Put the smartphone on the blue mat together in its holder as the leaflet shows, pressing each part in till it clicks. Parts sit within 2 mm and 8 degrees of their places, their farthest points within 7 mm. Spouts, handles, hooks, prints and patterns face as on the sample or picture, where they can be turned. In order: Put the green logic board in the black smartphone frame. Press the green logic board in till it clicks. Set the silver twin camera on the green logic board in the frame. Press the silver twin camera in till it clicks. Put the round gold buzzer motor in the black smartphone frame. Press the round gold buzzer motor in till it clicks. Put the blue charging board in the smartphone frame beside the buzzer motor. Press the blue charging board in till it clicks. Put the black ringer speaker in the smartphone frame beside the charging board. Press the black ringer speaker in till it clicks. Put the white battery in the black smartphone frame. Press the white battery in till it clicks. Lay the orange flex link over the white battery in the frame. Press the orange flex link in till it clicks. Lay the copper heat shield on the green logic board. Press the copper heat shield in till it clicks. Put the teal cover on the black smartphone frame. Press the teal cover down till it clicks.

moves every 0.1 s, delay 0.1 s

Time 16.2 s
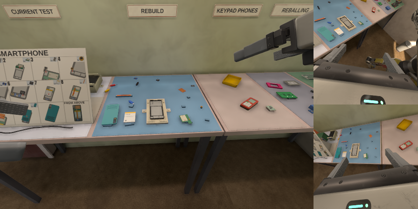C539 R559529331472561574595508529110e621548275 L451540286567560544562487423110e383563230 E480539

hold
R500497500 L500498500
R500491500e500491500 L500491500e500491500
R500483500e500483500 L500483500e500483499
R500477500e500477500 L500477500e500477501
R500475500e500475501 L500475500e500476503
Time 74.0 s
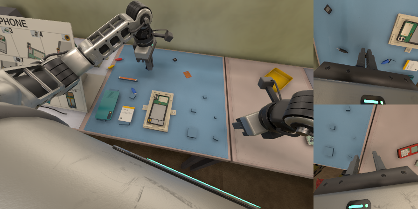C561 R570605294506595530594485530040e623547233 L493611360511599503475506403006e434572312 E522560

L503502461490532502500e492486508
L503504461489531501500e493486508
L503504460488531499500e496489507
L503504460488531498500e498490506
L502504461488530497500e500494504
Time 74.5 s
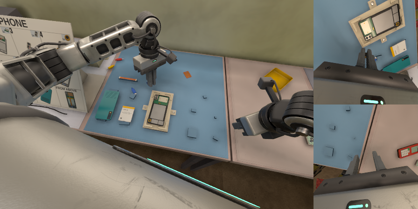C561 R570605294506595530594485530040e623547233 L495612338502598479425488435006e430567316 E522560

L503504461487530495500e502494504
L503505461486530494500e504499502
L503504461486529493500e505500502
L503505461486526492500e505500501
L503505463487523491500
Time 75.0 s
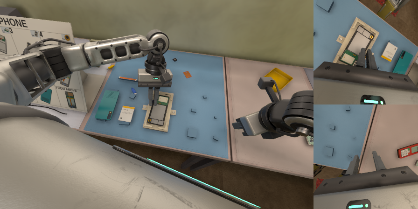C561 R570605294506595530594485530040e623547233 L497615314492589456401489495006e432565317 E522560

L503506467489518493500
L502507473492513495500
L502506482496507497500
L501505490
L500503496
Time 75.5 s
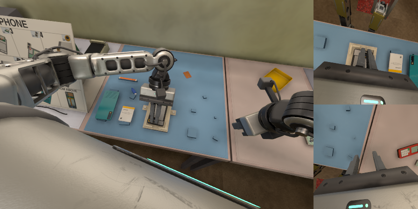C561 R570606294506595530594485530040e623547233 L498618300488583445402500521006e434568316 E522560

L500501499500500500500
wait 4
L500499501
hold
hold
hold
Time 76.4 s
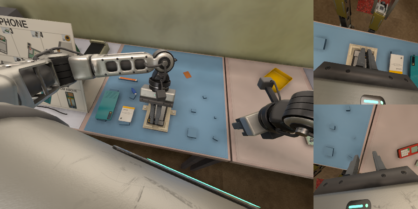C561 R570606294506595530594485530040e623547233 L498619299488583445402500521006e434569315 E522560

L500502500
L499504500500501500500
L499505499
L500504499
L500503500
L500503500
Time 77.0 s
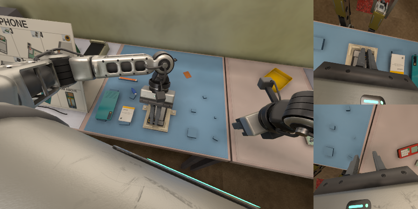C561 R570606294506595530594485530040e623547233 L498620299488583445402500522006e434569315 E522560

hold
hold
hold
L500500500500500500506
hold
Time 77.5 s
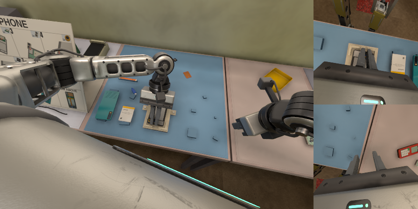C561 R570606294506595530594485530040e623547233 L498621299488583445402500522008e434569315 E522560

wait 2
L500499500
L500498500
hold
L500498500
L500498500
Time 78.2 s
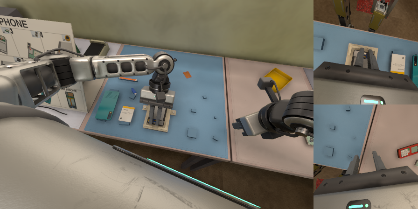C561 R570606294506595530594485530040e623547233 L498621299488583445402500522012e434569315 E522560

hold
hold
L500501502500500500488
L500502503
L501505502
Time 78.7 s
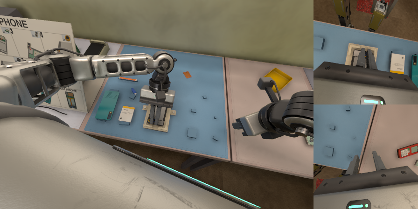C561 R570606294506595530594485530040e623547233 L498620300488583445402500522000e434569315 E522560

L500507500
L499509499
L499512499
L499515499
L498518499
